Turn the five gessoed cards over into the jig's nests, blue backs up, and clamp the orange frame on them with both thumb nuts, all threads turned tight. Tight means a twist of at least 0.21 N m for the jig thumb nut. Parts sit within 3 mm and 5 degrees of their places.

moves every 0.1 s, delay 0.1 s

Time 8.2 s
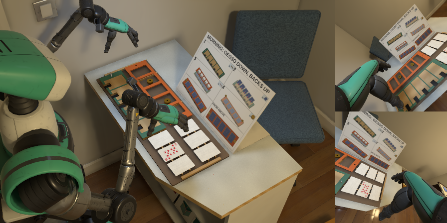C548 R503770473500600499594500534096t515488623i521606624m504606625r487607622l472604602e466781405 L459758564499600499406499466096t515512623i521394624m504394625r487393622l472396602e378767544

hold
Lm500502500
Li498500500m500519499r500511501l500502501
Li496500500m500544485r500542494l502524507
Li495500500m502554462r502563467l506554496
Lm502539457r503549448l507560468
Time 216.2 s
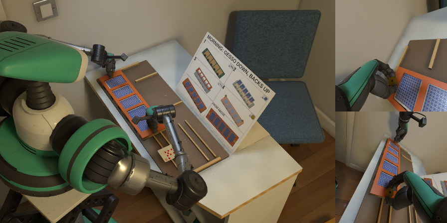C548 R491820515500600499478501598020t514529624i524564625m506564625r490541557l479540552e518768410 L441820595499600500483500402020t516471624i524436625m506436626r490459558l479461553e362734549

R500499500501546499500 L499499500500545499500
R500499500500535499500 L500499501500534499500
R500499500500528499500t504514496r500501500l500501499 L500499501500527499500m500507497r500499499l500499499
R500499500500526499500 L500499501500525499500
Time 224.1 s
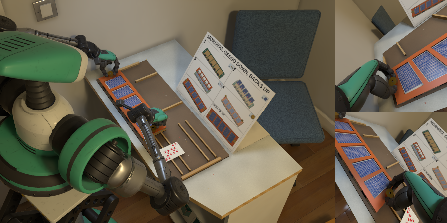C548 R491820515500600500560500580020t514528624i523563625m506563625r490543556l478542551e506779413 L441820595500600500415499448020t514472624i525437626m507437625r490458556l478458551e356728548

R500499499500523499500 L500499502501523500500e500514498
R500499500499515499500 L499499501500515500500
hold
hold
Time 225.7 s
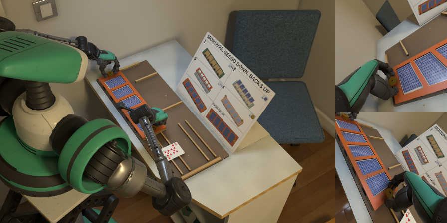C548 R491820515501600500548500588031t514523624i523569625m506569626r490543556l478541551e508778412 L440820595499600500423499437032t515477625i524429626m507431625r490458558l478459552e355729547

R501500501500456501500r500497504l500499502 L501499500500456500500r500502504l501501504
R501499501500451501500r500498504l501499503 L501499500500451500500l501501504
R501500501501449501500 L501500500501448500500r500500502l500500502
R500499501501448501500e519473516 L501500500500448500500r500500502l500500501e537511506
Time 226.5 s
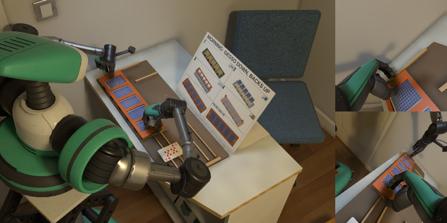C548 R491820515500600500423500564032t515523624i524570625m506571626r490540566l479539559e521761419 L441820595501600501548500412032t515477625i523430626m507430625r490460565l479461559e373738549

R498499500499443500500 L501499500499443501500
R498499500499447500500 L500501499499447501500
R499499500499456500500 L500500499499457500500
R499499499499469500500 L500500499499470500500
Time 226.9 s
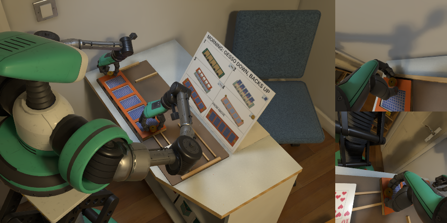C548 R491820516500600501400500495032t515523624i524570625m506571626r490540566l479539559e516759437 L441820595500600501595500468032t515477625i523430626m507430625r490460566l479461559e393743547

R499499499499484500500 L500499499500485500500
hold
hold
hold
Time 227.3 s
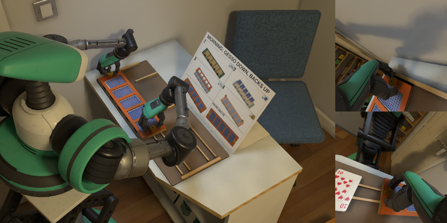C548 R491820516499600500403500475032t515523624i524570625m506571626r490540566l479539559e512757445 L441819595500600501599500487032t515477625i523430626m507430625r490460566l479461559e401745544

R500499500500500499500t500502500i500498500m500497500 L500500498499501500500t500497500i500503500m500502500
Rt500504500i500495500m500494500 L500500497t500494500i500506500m500505500
Rt500504500i500495500
R500500499t500504500i500495500m500494500 Lt499494500i500506500m500505500
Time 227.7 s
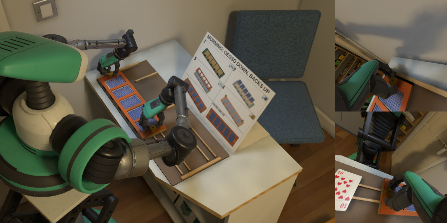C548 R491820516500600500403500475025t515526624i524567625m506567626r490540566l479539559e512756445 L441820594500600500599500486025t516473625i523433626m507433625r490460566l479461559e400745544

Rt500504500i500499500m500494500 Lt499499500i500501500m500505500
R500500499500502500500t500499500m500494500 L500500500500502500500t500498499i500503499m500501500
R500500499500512500500t500504499i500496499m500498499 L501500500500512500500t501492498i499505499m499502499r500500499e490495505
R501501499500524500500t501509498i499494499m500497498r500500497l500501498e513504478 L501500500500524500500t501487497i499507498m499504498r500500497l501500498
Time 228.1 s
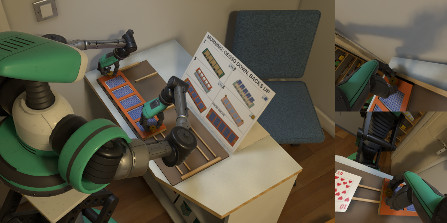C548 R490820515500600500403500477023t515526625i524566626m506562627r490540566l479539559e512757444 L441820594500600500599500484023t515473625i524435626m507436626r490460566l479461559e400745544

R501501499500539500500t501512497m500497497l501500497 L500499499500538500500t501486496i499508497m500506497
R500500499500549500500t503512497i499494498m500495497r500500497l501501497 L500500499500548500500r500500497l501500497
R500500499501555500500t503513497i499493498r500500497l501501498 L500499499500554500500i499508498r500500497
R500500499501556500500m500494498r500500497l500500498 L500499500500555500500r500500497l500500497e452485506
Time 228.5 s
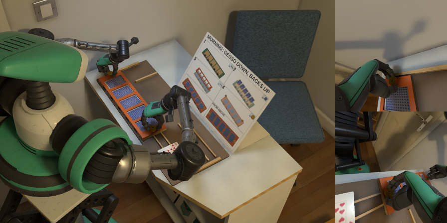C548 R491820515501600499405501531020t514528624i524564625m506563625r490540563l479540556e518759432 L441820594500600500576500435020t516471624i524435625m506436625r490460563l479461556e388742548

R500500498501555501500r500500497l500500498 L500499500500554499500t500488497r500500497
R498500499501553501500r500500497l500500498e500511463 L500499499500553499500
R498500499501554501500e486525469 L500499499500554499500r500499497l500499498
R498500499501555500500t504512497r500501498l500501498 L500499499500555499500
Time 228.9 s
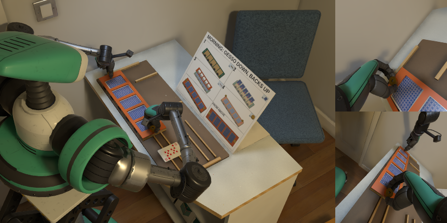C548 R491820515501600499451501587020t513528624i524564625m506563625r490540559l479540553e521762415 L441820595499600500511500401020t516470624i524435626m506436625r490460559l479461554e369737549

R499500499501556500500 L500499499500555499500
R499499500501555499500 L500500499499554499500r499499499l500499499e477486496
R499499500501547500500r500501499l500501499 L501499499499545499500
R499499500501536500500 L501499500500534498500
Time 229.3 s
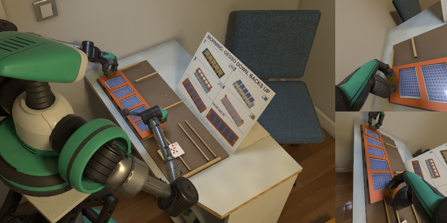C548 R491820515500600499524501597020t514528624i524564625m507563625r490541557l478541552e513773409 L441820595499600500440499420020t515470624i524435626m506435625r490459557l478459552e356732547

R499499500501528499500 L501499500500527498500r500499499l500499499
R499499500500526499500t505513496r499501499 L501499500500525499500
R499499501500526499500 L501499500500525500500
R499499501500526500500 L500499501500525500500
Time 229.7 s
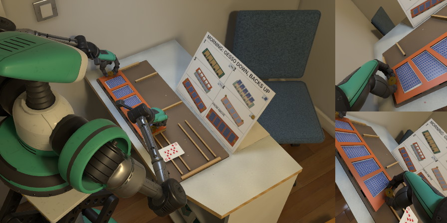C548 R491820514500600500560500580020t515528624i524564625m507562625r490542556l478542551e504780413 L441820595500600500414500449020t515471624i524435626m506435625r490458556l478458551e355729547

R499499501501523500500 L500499501500522500500
R499499501500514500500 L500499500500514499500
hold
hold
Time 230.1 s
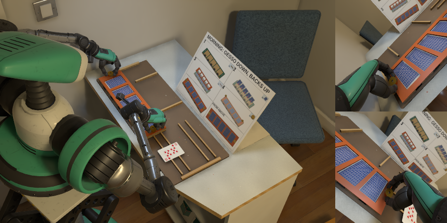C548 R491820514500600500578500563020t515528624i524564625m506562625r490542556l478542551e498784417 L441820595500600500404500472020t515471624i524436626m506436625r490458556l478458551e356732547

hold
R499499501501504500500t503509498i499496499m500497499 L501499500500504500500t501492498i499505499m500504499r500499500
R499499501501505500500t501502500i500499500m500499500 L501499500500505500500t500498500i500501500m500501500r500499500
R499499501500496500500t500499500i500501500m500501500 L500499500500495500500t500501500i500499500m500499500r500501500
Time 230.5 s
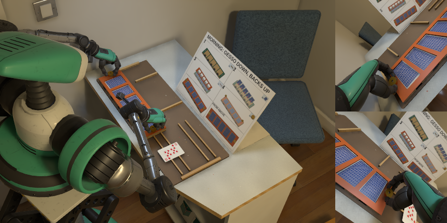C548 R491820514500600500580500560021t515527624i524564626m507563625r490542556l478542551e497784418 L441820595500600500403500475021t516471625i524435626m506436625r490458556l478458551e356732547

R500499501500483500500t500499500i500502500m500501500 L499499499500482500500t500501500i500498500m500498500r500501500
R500499501500475500500t500498500i500502500m500502500 L499499498500476500500t500501500i500498500m500498500
R500499501500474500500t500498500i500503500m500502500 L499500498500475500500t500502500i500498500m500498500
R500500501500474500500t500497500i500504500m500504500 L499500498500475500500t500504500i500496500m500496500r500501502l500501501e496500499
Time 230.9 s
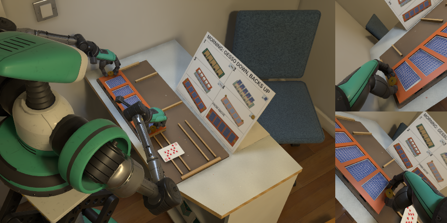C548 R491820515500600500567500574025t515525624i524566626m506564626r490542556l478542551e500782415 L441820595500600500410500457025t515473625i524433626m506433625r490458556l478458551e356730547

R500500501500475500500r500500501 L499500499500474500500m500496499r500502503l501503503
R500500501500472500500t500499500i500502500m500504500r500498503l500500503 L499500500500471500500m500496499r500501506l501502505
R500499501500464500500t500501500r500498506l501498505e525479490 L500499500500463500500m500499500l500501503
R500500501500455500500r500499504l500499503 L500499499500455501500i499500499m500501500r500501503l500500502
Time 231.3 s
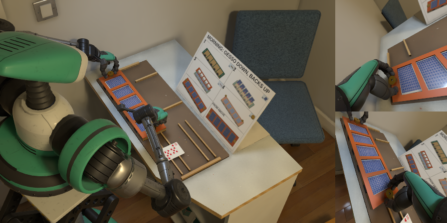C548 R491820515501600499531500595032t515522624i524570626m506569626r490541558l478542553e507778411 L440820595500600500435500424033t515477625i524429626m506428625r490460561l479461555e354730547

R501500500500450501500r500500502l501498504 L501499499500450501500r500500502l500500502
R501500500500448501500r500500502 L501500500500447501500r500500502
R501499501500447501500l501499503 L500501500500446501500i500501500r500500502l501500502e539512506
R500499502500446501500r500500502l500500502 L501501499500445501500r500500502
